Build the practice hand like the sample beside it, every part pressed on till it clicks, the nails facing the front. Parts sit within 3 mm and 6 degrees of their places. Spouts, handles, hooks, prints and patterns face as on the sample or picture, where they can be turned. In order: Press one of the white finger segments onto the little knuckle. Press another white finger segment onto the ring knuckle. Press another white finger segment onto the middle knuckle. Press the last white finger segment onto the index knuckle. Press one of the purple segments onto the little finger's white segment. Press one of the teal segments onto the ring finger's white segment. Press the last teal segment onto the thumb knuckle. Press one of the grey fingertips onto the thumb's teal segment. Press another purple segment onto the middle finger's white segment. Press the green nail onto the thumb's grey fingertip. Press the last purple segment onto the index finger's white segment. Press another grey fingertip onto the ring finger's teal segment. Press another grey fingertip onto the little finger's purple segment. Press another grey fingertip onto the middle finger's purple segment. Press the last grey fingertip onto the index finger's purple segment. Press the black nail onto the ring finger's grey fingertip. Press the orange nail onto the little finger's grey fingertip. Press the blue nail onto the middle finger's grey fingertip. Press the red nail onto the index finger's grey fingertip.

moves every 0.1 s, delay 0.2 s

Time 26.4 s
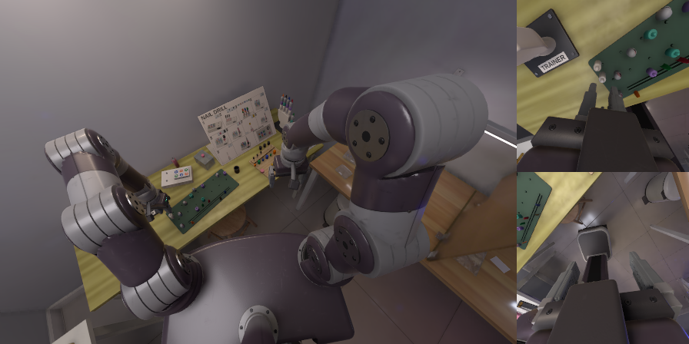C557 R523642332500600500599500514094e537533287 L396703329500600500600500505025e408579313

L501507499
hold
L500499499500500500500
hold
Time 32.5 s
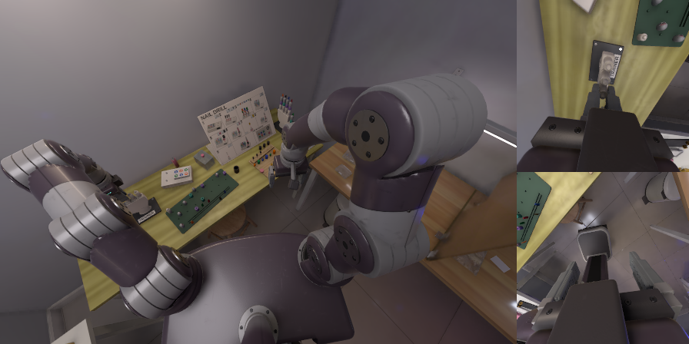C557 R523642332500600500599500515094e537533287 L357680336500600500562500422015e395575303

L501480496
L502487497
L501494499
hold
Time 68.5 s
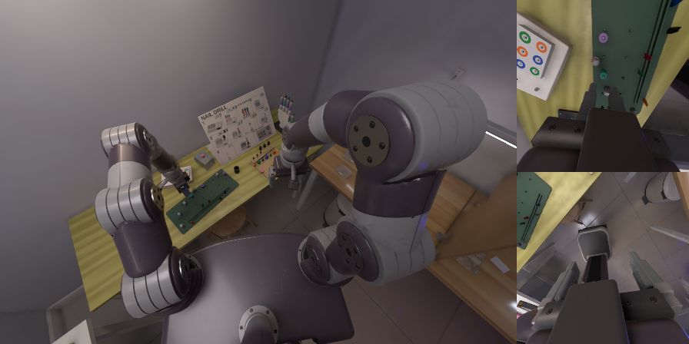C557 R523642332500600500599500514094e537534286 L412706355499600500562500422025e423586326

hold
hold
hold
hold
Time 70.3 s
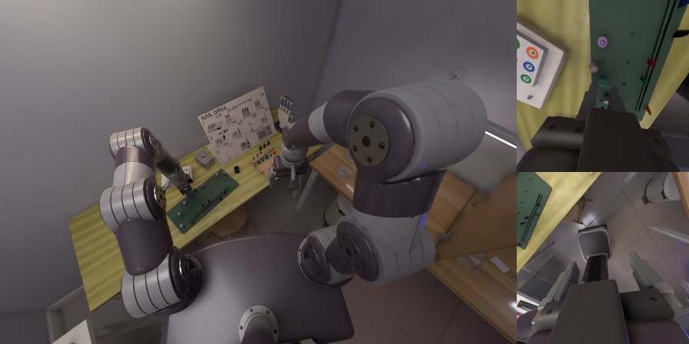C557 R523642332500600500599500514094e537534286 L413710355500600500562500422025e423590327

L500517499
L500511499
L500505499
hold
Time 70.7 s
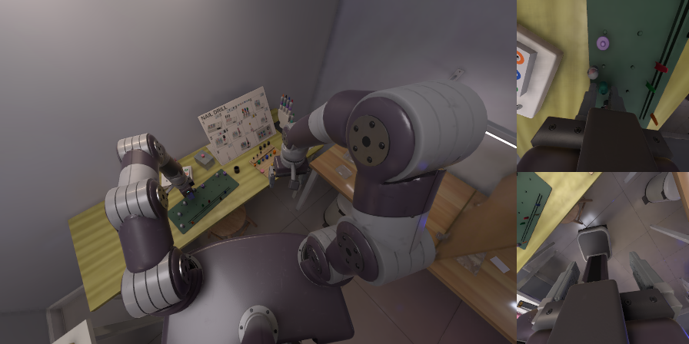C557 R523642332500600500599500514094e537534286 L413718355500600500562500422025e423597328

L501500499500500500475
hold
hold
hold
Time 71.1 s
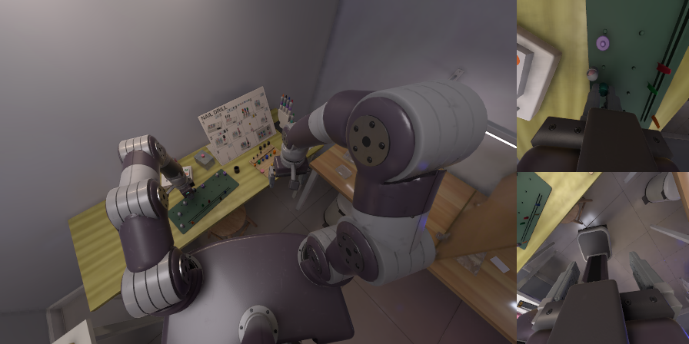C557 R523642332500600500599500514094e537534286 L413718355500600500562500422015e423597329

L500499499
L500496499
L500491500
L500481500
L501469499
L501455499
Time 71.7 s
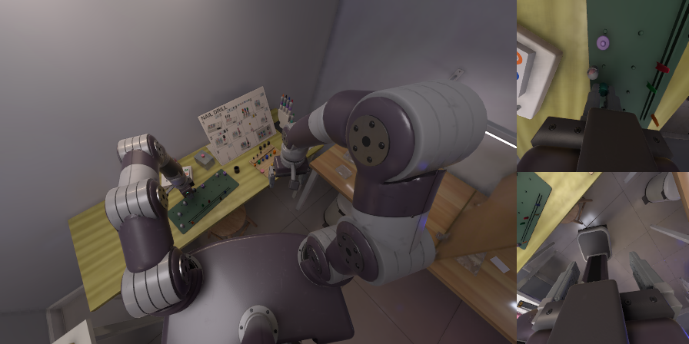C557 R523642332500600500599500514094e537534286 L412715355500600500562500422015e423593328

L500446498
L498444498
L494448496
L485458492
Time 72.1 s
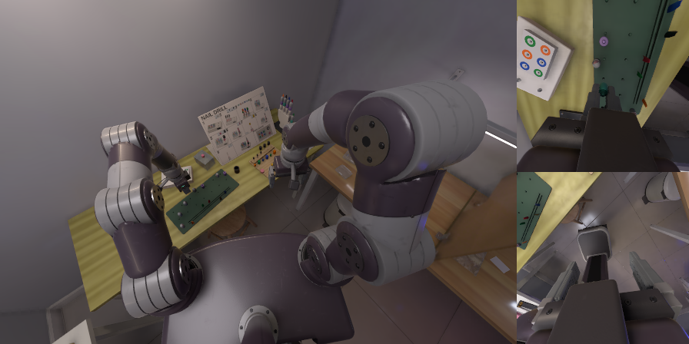C557 R523642332500600500599500514094e537534286 L412696355500600501562501422015e425575322

L473468488
L459475482
L449478477
L444479474
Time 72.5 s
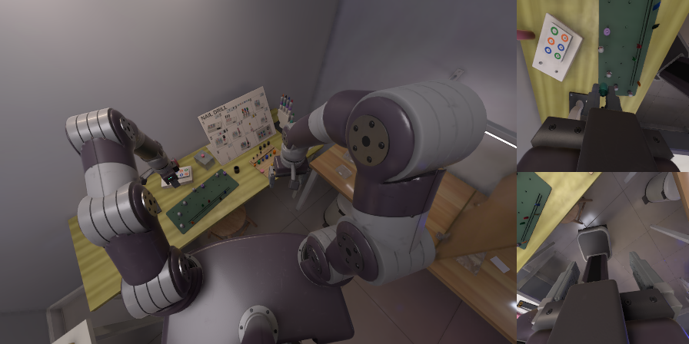C557 R523642332500600500599500514094e537534286 L401678350500600500562500422015e419565314

L442479474
L441479473
L441480473
L443481474
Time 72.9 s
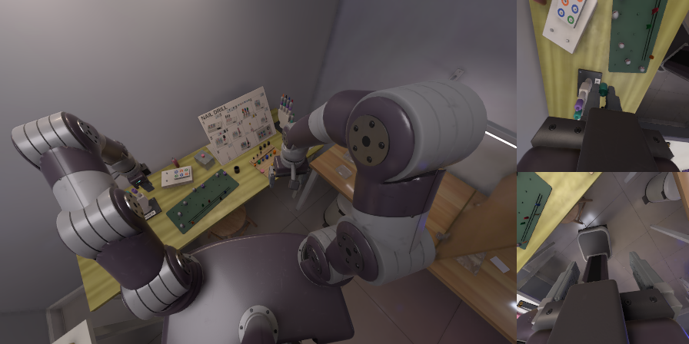C557 R523642332500600500599500514094e538534286 L379670341501600500562500422015e408561304

L446482476
L454488479
L463495483
L476506488
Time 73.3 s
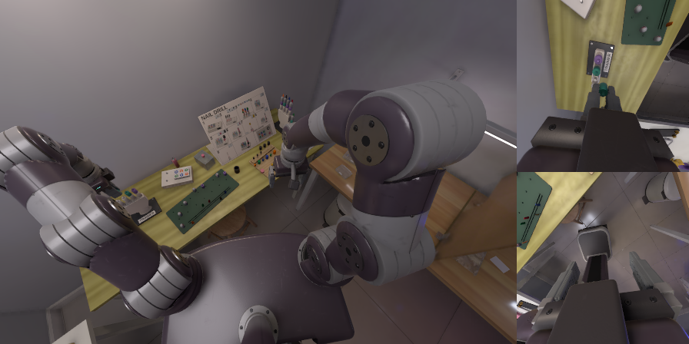C557 R523642333500600500599500514094e538534286 L356663331500600500562500422015e398564296

L487516493
L495522497
L499523499
L501523499
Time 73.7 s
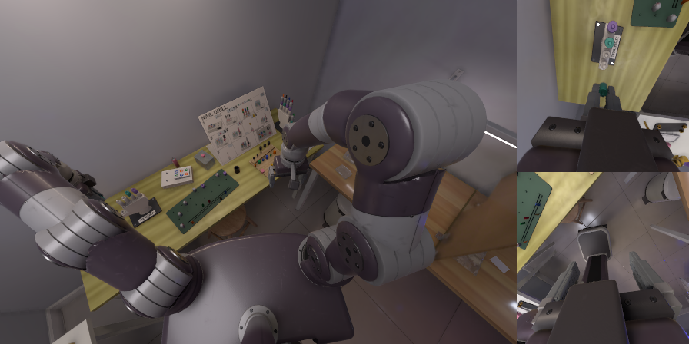C557 R523642333500600500599500514094e538534286 L346667327500600500562499422015e392570296

L501523499
L501522499
L501521499
L501521499
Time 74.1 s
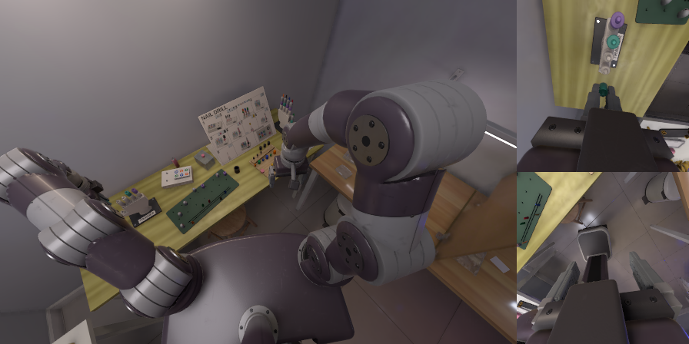C557 R523642332500600500599500514094e538534286 L346678327500600500562500422015e390576297

L501519499
L501513499
L502508499
hold
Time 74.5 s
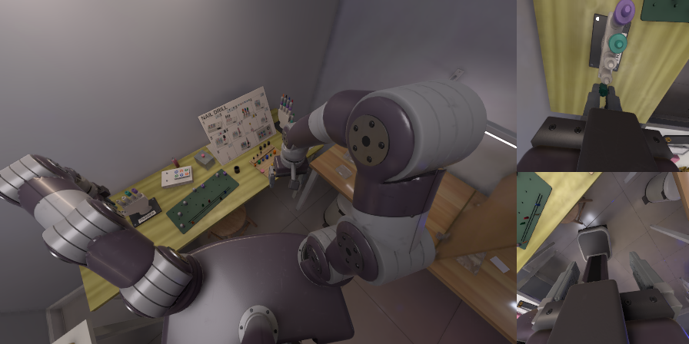C557 R523642332500600500599500514094e538534286 L346687326500600500562500422015e388582299

hold
hold
hold
hold
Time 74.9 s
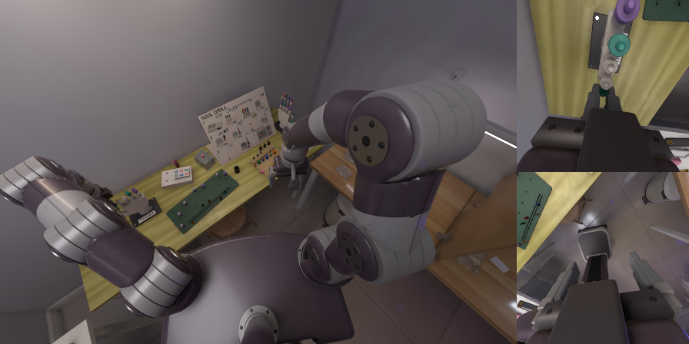C557 R523642332500600500599500514094e538534286 L346688326500600500562500422015e388583299

L500501500
L501504500
L501509499
L501513499
L501513500
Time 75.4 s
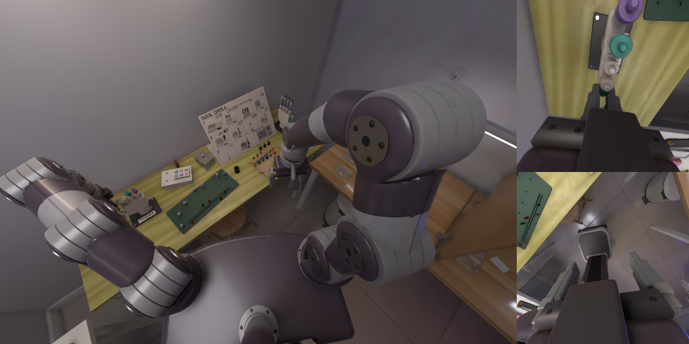C557 R523642332500600500599500514094e538534286 L346691327500600500562500422015e387585299

L501512500
L501510499
L501509499501500500500
L502509499
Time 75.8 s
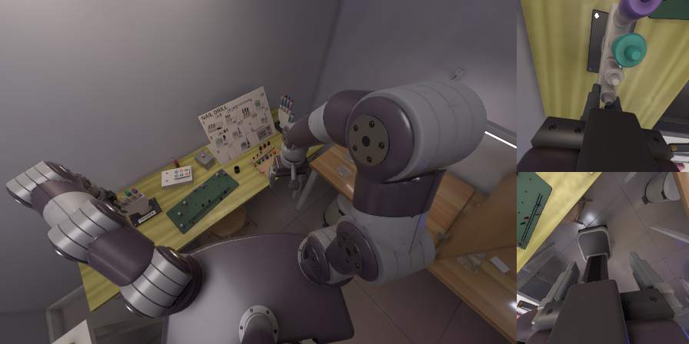C557 R523642332500600500599500514094e538534286 L346696327500600500562500422015e386589300

L502513499
L502515498
L502516498
L502516499
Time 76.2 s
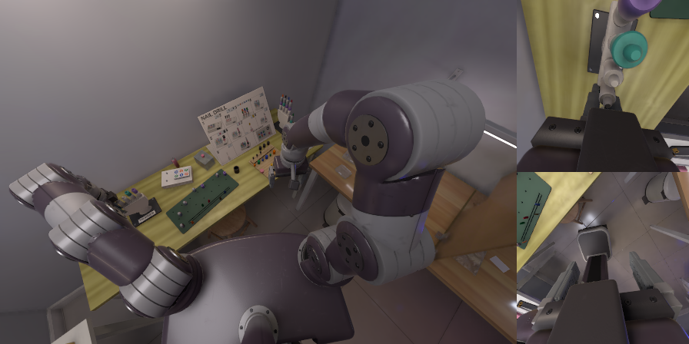C557 R522642333500600501599500514094e536534287 L344697328499600501562501421015e384590301

L502516499
hold
hold
L502511499
L501506499
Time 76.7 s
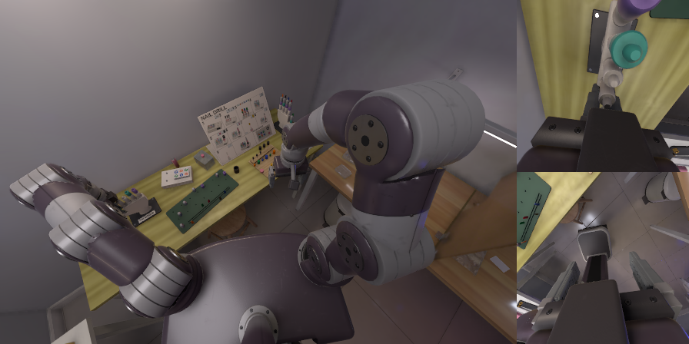C557 R522642333500600501599500514094e536534287 L344697328499600501562501421015e384590301

L501502499
L501499500500500500511
L501498500
hold
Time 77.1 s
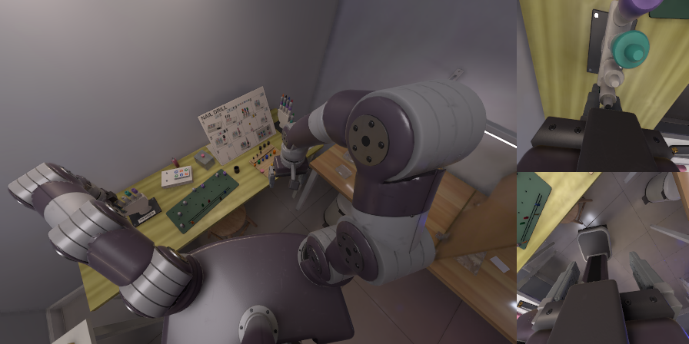C557 R523642332500600500599500514094e538534286 L346696327500600500562500421015e386589300

hold
hold
L501498499
hold
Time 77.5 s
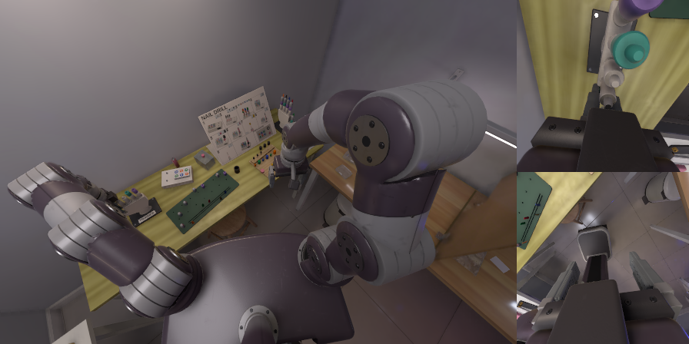C557 R523642333500600500599500514094e538534286 L346696327500600500562500421026e386589300

L501498499
hold
L501496499
L501492499
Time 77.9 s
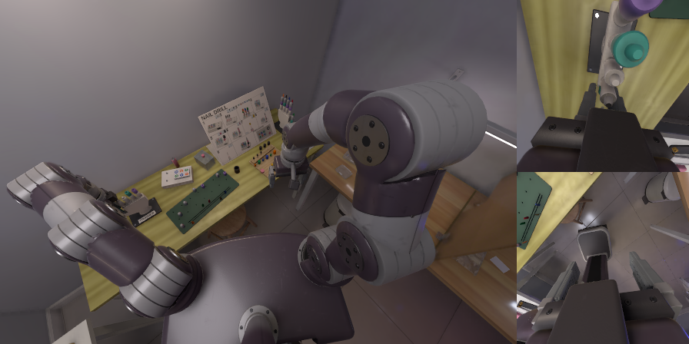C557 R523642332500600500599500514094e538534286 L346696327500600500562500421026e386589300

L501483499
L501474499
L502465499
L502459499500499500500
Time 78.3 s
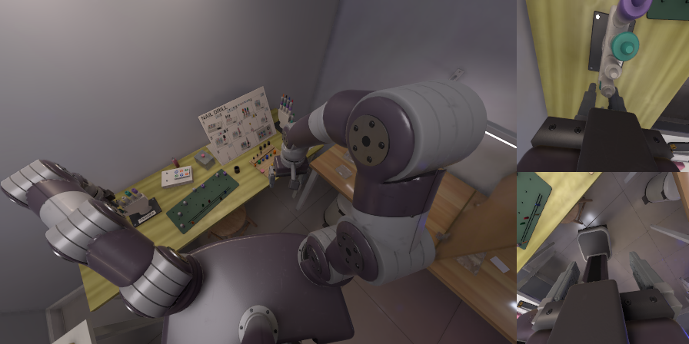C557 R523642332500600500599500514094e538534286 L346690327500600501562501421026e388583299

L506463499500497500500
L511472498499494499500
L519486497499488499500
L528500496500482500500
